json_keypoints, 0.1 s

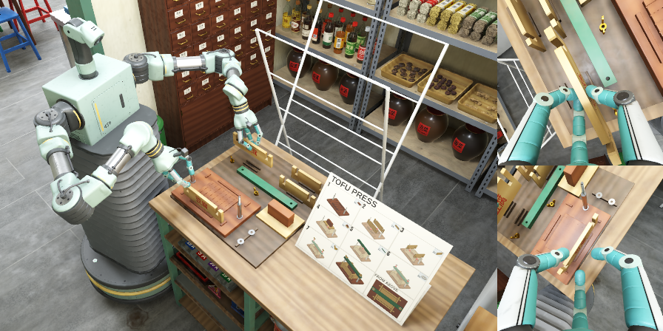R 489 -89 205, 44 29 -85, -14 -91 -38, 39, tips 0 -28 147, 24 14 146, -24 14 147. L 563 255 129, 39 -11 -91, -26 -97 0, 6, tips 0 18 146, 7 -5 144, -4 -5 145. Base. Camera 1169 -868 1243, -35 63 -69, 87 49 1
{"right": {"points": [435.8, -123.2, 307.4, 493.2, -61.8, 216.7, 484.6, -115.9, 194.1], "thumb": [0.0, -27.6, 146.7], "index": [24.0, 14.3, 146.3], "middle": [-23.8, 13.6, 146.5]}, "left": {"points": [515.7, 267.8, 238.2, 559.4, 242.3, 128.7, 566.1, 267.5, 128.5], "thumb": [0.0, 17.9, 146.2], "index": [7.5, -4.8, 143.9], "middle": [-4.0, -4.8, 145.4]}, "base": [0.0, 0.0, 0.000]}

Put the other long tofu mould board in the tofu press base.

{"right": {"points": [435.5, -123.4, 307.5, 493.0, -61.8, 216.9, 484.4, -116.1, 194.1], "thumb": [0.0, -28.0, 145.9], "index": [24.0, 14.5, 146.2], "middle": [-24.0, 13.6, 146.5]}, "left": {"points": [514.9, 259.3, 238.7, 559.6, 236.8, 129.1, 564.7, 256.1, 129.0], "thumb": [0.0, 3.0, 139.2], "index": [-4.8, 3.0, 136.1], "middle": [8.1, 6.2, 136.3]}}
